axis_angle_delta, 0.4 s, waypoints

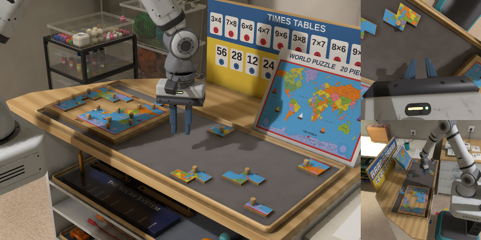R 461 -215 78, 0 0 -100, -58 81 0, 22. Base. Camera -355 -1034 667, 63 64 -44, 71 -71 0

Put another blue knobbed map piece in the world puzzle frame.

position: -3.1 -15.8 0.0; rotation: -0.01 0.02 -1.00 18.3
base: 0.0 0.0 0.0
